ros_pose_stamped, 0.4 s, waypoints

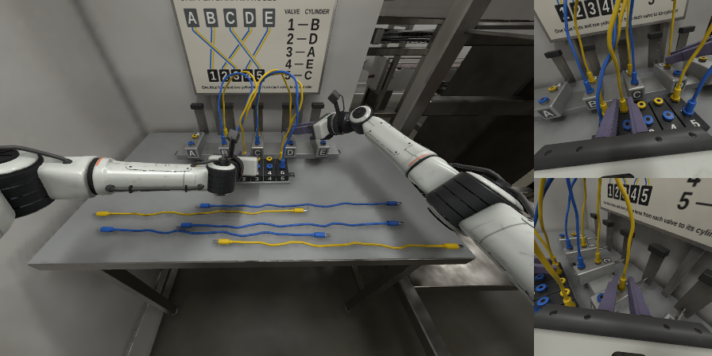R 786 -95 109, 59 68 -43, 75 -66 0, 21. L 667 80 76, 91 -7 -42, -8 -100 0, 21. Base. Head 0 43. Camera 153 0 443, 73 0 -68, 0 -100 0
right_pose: {position: {x: 0.7857, y: -0.0948, z: 0.1088}, orientation: {x: -0.770, y: -0.350, z: -0.486, w: 0.222}}
right_gripper: {position: 0.0214}
left_pose: {position: {x: 0.6666, y: 0.0797, z: 0.0761}, orientation: {x: 0.840, y: -0.034, z: 0.540, w: 0.020}}
left_gripper: {position: 0.0215}
base: {forward: 0.0000, left: 0.0000, turn_left: 0.000}
head: {pan: 0.000, tilt: 0.749}

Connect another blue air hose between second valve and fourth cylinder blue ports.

right_pose: {position: {x: 0.7201, y: -0.1551, z: 0.1225}, orientation: {x: -0.787, y: -0.397, z: -0.423, w: 0.208}}
left_pose: {position: {x: 0.5619, y: 0.0900, z: 0.0915}, orientation: {x: 0.884, y: -0.084, z: 0.460, w: 0.030}}
base: {forward: 0.0001, left: 0.0000, turn_left: 0.000}
